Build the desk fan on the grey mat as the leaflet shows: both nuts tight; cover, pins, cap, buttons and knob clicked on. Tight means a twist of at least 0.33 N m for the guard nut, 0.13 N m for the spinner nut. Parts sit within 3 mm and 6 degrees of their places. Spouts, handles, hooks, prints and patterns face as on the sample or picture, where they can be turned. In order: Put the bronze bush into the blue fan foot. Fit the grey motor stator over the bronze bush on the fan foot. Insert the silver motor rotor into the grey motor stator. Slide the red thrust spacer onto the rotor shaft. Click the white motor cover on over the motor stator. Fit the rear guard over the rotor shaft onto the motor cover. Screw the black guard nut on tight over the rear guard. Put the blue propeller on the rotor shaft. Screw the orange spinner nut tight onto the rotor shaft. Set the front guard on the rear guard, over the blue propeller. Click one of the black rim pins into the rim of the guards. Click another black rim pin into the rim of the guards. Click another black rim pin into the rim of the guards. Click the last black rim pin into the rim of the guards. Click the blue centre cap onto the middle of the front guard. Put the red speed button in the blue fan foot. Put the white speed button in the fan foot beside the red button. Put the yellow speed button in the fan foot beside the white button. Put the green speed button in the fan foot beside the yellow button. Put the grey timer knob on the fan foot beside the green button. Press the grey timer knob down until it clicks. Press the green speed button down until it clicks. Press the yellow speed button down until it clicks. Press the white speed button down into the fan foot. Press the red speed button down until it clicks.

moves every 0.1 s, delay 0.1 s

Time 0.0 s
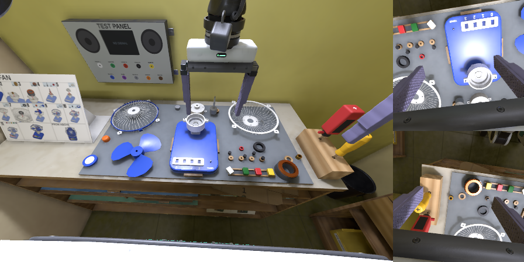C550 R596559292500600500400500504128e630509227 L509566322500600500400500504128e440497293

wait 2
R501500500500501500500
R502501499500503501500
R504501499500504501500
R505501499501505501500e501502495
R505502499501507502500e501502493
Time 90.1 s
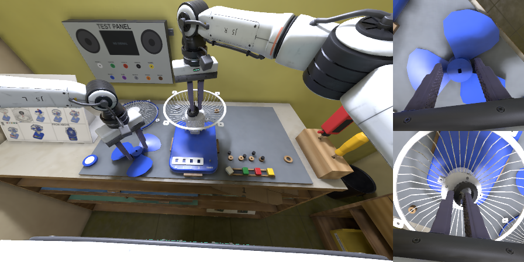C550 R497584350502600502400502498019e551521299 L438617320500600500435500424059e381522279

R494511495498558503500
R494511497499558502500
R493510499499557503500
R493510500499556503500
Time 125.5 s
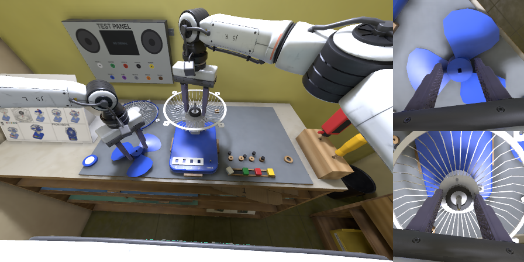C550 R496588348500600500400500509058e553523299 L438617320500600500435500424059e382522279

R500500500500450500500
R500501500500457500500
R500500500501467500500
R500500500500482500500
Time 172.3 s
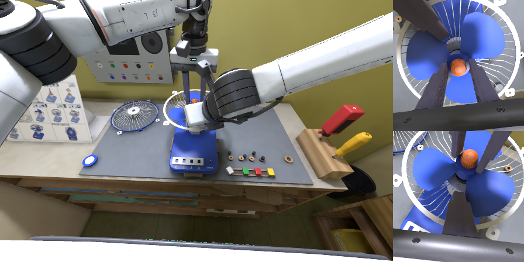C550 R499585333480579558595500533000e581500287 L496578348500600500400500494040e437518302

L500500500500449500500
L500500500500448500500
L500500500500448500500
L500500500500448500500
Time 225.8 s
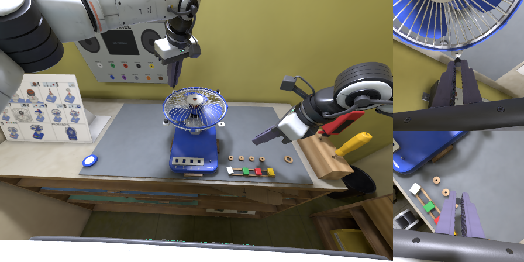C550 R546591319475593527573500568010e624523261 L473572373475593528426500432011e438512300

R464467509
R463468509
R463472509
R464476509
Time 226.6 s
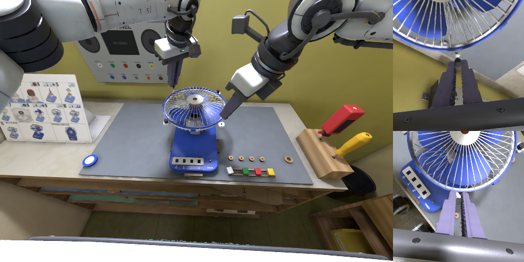C550 R517571326475593527573500568010e603510280 L473572373475593528426500432011e438512300

R499506500
R501503500
hold
hold
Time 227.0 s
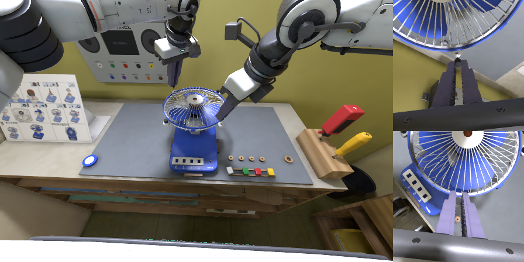C550 R516573326475593527573500568010e603511280 L473572373475593528426500432011e438512300

hold
R500503499 L501504500
R501507499 L502507500500500501500
R501509500e500500500 L502509500
R500509500 L501509500
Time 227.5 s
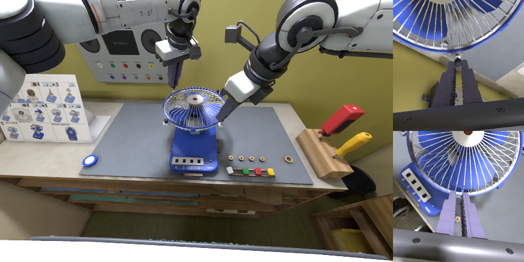C550 R517575326475593527573500568010e604512280 L473574373474592528426499432011e438513301

R499507500 L500507500
R500506500 L499505500
L500504501
R500504500499500500500
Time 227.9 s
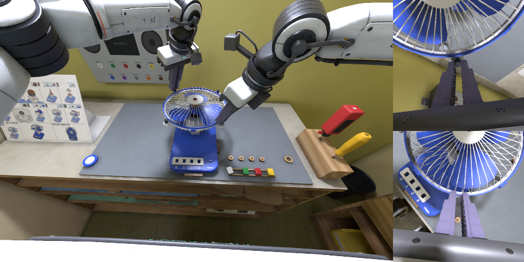C550 R517577326475593528573499568010e604512280 L473577373474592528426500432011e438514301

hold
hold
R500507500 L501507501
R500510500 L501511501
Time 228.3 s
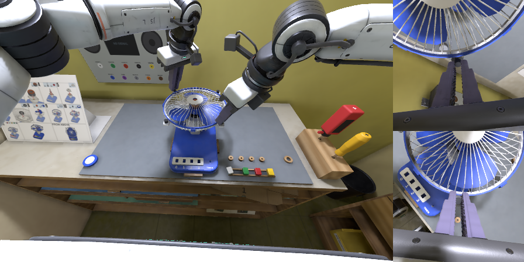C550 R517578326475593528574500568010e604512281 L473577374474592528427499432011e438514302

R500513500 L501514501
R500516500 L501517501
R500517500 L501521501
R500519500 L501524501
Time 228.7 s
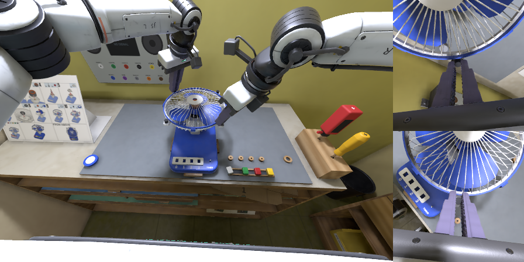C550 R517579327474592529574499568010e604514282 L473578375473592530427501432011e437515303

R500520500 L501525501
hold
hold
R500515500 L501519501
R500511500 L501513501
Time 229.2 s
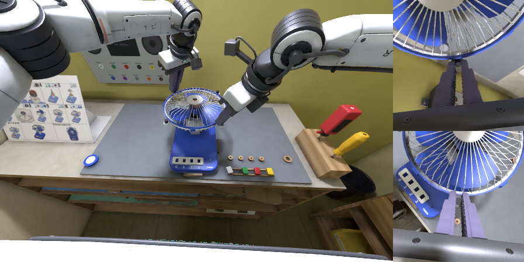C550 R517579327474592530574499568010e604514282 L473578375473591530427501432011e437515303

R500507500 L501508501
R500503500 L501503501
R500502500 L500502501
hold
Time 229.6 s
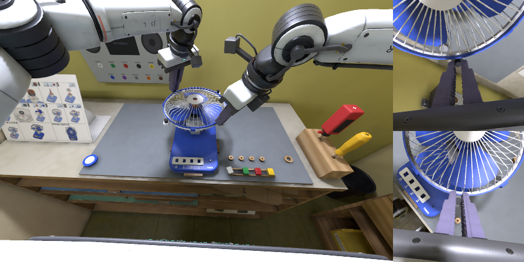C550 R517578326475593528574500568010e604513280 L473578373474592528426499432011e438514301

hold
R500502500499500499510 L501502500500500500540
L501502500500500500540
R500502500500500500500 L501502500500500499540
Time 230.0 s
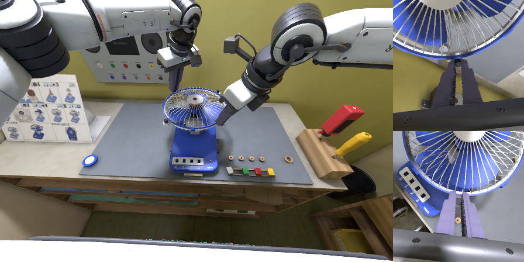C550 R517579326475593527574500568010e603513281 L473578373474592528427500432012e438514301

L500502500500500499540
L500500500500500500528
L500500500
hold
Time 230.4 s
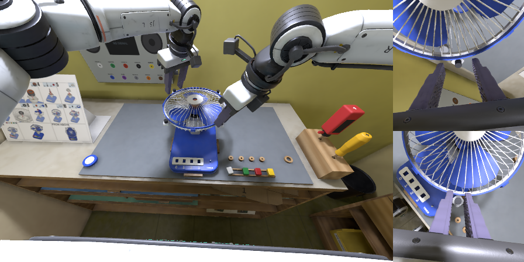C550 R517579326475593527574500568020e604513280 L473578373474592528426500432051e437514301

hold
hold
hold
R501497499 L501497499
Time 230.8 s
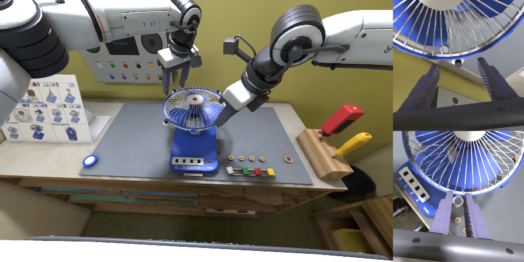C550 R517579326475593527574500568020e604513280 L473578373474592528426500432071e437514301

R503492497 L502492498
R509487492499499499500 L498486492
R517486485499496498500 L488482483499500500500e480483493
R522492480499492496500 L476486476498500499500e465482490
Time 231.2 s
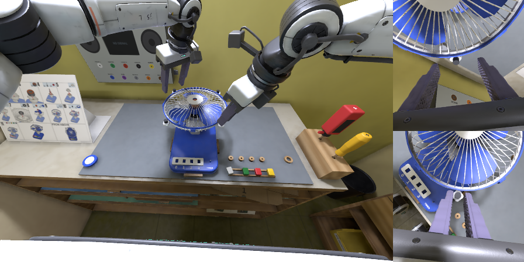C550 R521574322476593526572499570020e607512277 L471573369474593528426500432071e433510300

R524504479498488494500 L467496471497500497500
R524513480497486492500 L462504470496500496500
R524517481497485492500e511505490 L460508471495499496500
R524519481498485492500 L460510470495499496500
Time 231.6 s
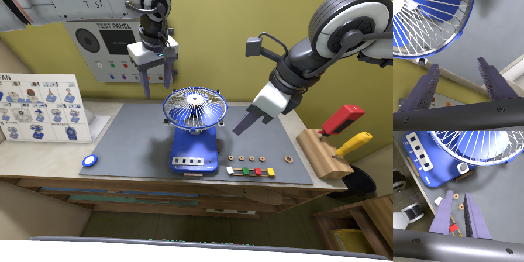C550 R532578313481596519555495583020e614514271 L455573357479595523426500432071e411507293

R524519482498485491500 L460511470495500496500
R523520483499485491500 L460512471495500496500
R522521484500485491500 L460514472494500496500
R522521485500485492500 L461514472494500496500
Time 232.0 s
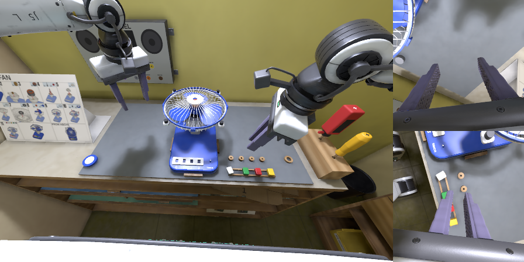C550 R542587305490598514534490594020e618518267 L438578344485597517426501432071e391511283

R522521485500485492500 L461515472495499497500
R521523486501486492500 L461516472495499497500e467512469
R519523488502487492500 L461516472495500496500
R515523491502490494500 L462517473495500496500
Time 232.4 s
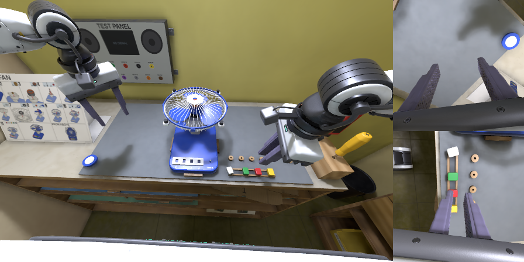C550 R551597299498599515511485598020e622522263 L420585331491599510427501432071e375518269

R510524494501494496500e504506497 L462519473495500497500
R506521498500497498500 L462520474495500497500
R502514500 L462521474495500496500
R500507501 L465523476496500497500
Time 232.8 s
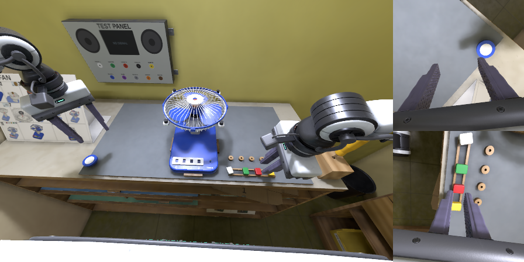C550 R554606298501599516504484599020e623525263 L404594319498600503426500432071e365527253

L469524479497500498500
L476524484
L485523490499499500500
L493519495
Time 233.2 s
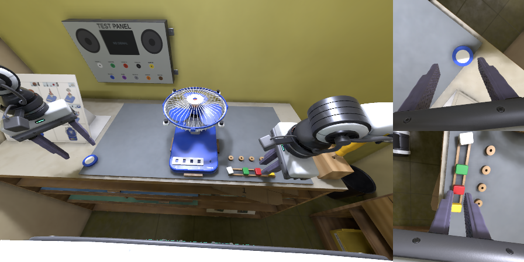C550 R554606298501599516504484599020e623525263 L393604312500600500427500432071e362534243

L498513499500500500500
L500507500
hold
hold
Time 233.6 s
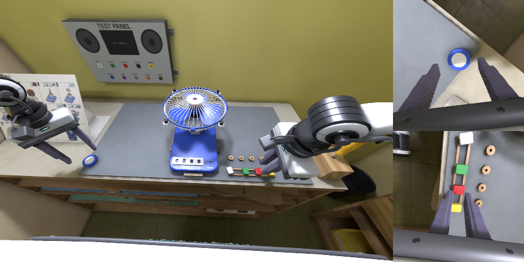C550 R554606298501599516504484599020e623525263 L392608311500600500427500432071e361535243

L500500500
hold
L500502500
L500506500
L499513501
L499519501
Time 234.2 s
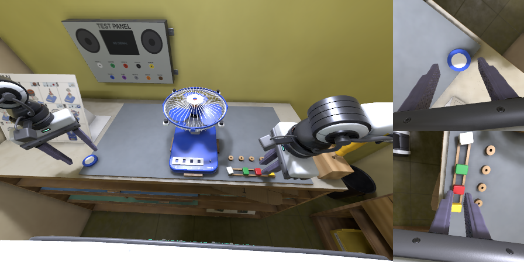C550 R554606298501599516504484599020e623525263 L392611312500600500427500432071e361535243

L499521501
L499518501
L500513500
L500509499
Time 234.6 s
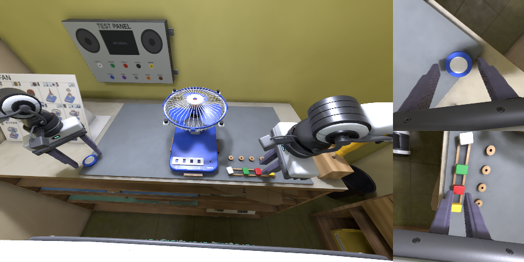C550 R554606298501599516504484599020e623525263 L392619312500600500427500432071e362536245

L500505500
hold
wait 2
R500501500500500500525 L500500500500500500460
L500500500500500500460
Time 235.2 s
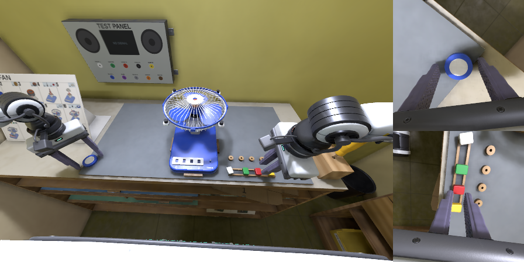C550 R554606298501599516504484599020e623525263 L392620312500600500427500432071e362536245

R500500500 L500500500500500500460
L500500500500500500460
L500500500500500500460
L500500500500500500490
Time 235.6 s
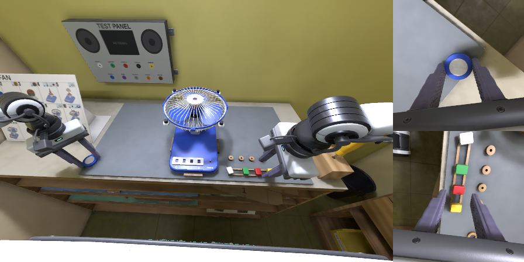C550 R554606298501599516504484599045e623525263 L392620312500600500427500432049e362536245

L500496500500500500490
L500490500500500500490
L504480501
L511469504
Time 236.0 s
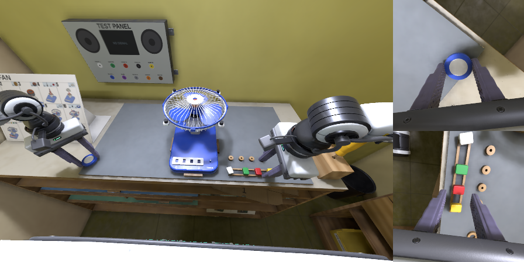C550 R554606298501599516504484599045e623525263 L392617312500600500427500432049e362535244

L520463507e505485513
L530463510e507481521
L536465513
L539469513
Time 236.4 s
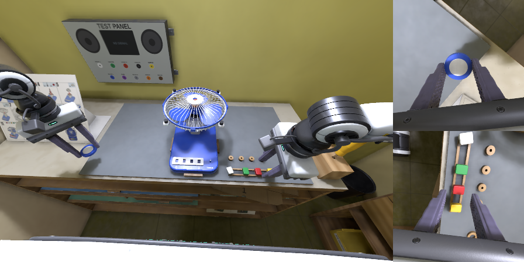C550 R554606298501599516504484599045e623525263 L402601315500600501427500432049e364528253

L540471514
L541473515
L542475515
L543476515
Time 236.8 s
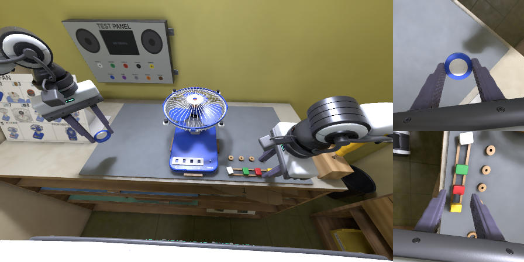C550 R554606298501599516504484599045e623525263 L420589322500600500427500432049e373520267

L544476515e528478529
L544477515e531477527
L544479515
L544480515
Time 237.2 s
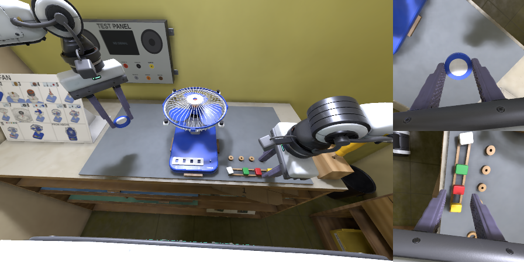C550 R554606298501599516504484599045e623525263 L440578329500600500427500432049e386511279

L545481516
L545481516
L546482516
L546484516
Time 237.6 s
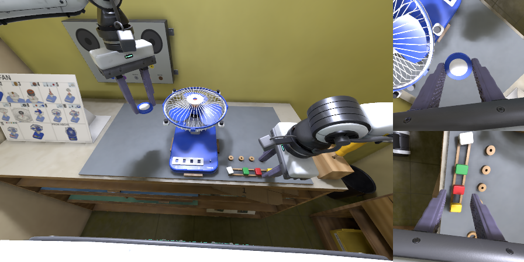C550 R554606298501599516504484599045e623525263 L460569336500600500427500432049e404506290

L547486517e546491515
L547487517e549493512
L546489516e549497510
L543494515
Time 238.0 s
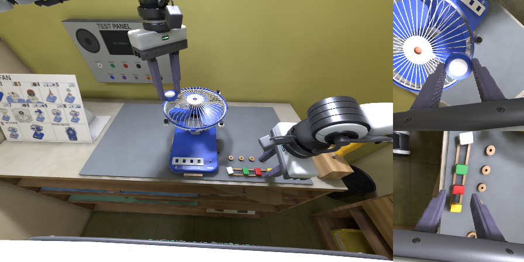C550 R554606298501599516504484599045e623525263 L481563343500600500427499432049e426503296

L536501513
L526509510
R500500500 L515512506
L505511502
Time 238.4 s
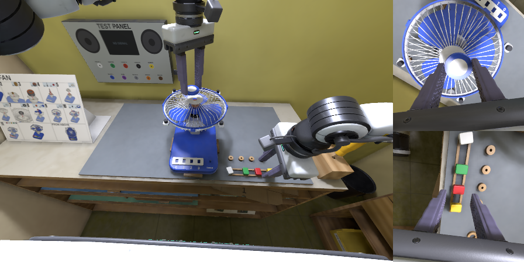C550 R554606298501599516504484599045e623525263 L495565348500600500427500432049e440506298

L500507501
hold
L500501500
hold
